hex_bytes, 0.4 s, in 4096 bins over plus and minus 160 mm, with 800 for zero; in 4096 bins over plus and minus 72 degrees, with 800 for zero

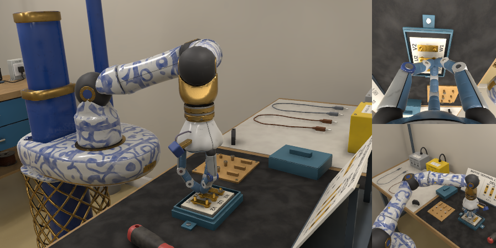R 16 352 665, 0 100 -1, -48 0 88, 0, tips 0 -7 145, 7 4 145, -6 4 145. Base. Camera 402, -2 31 95, 100 5 0

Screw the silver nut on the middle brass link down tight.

8077FB7E07FA7FF57CE1080078C82388585083378B84A82D800800800
